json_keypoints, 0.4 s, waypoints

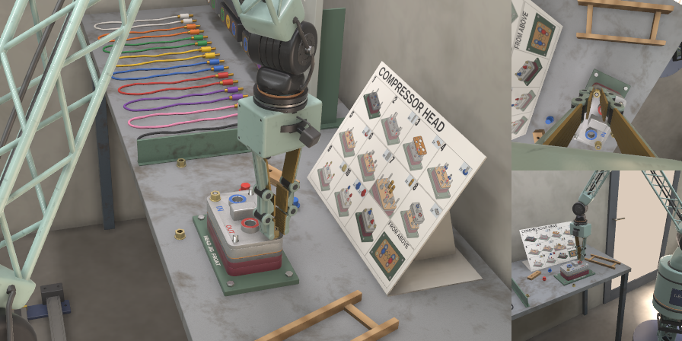R 27 -676 107, 0 0 -100, 40 92 0, 18. Base. Camera -591 392 930, 45 -74 -50, -84 -54 3
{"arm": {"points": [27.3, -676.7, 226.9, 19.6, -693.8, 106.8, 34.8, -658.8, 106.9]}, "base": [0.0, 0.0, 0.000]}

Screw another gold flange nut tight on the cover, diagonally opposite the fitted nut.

{"arm": {"points": [27.5, -677.0, 227.1, 16.7, -701.0, 107.1, 38.0, -652.2, 107.2]}, "base": [-0.1, 0.0, 0.000]}
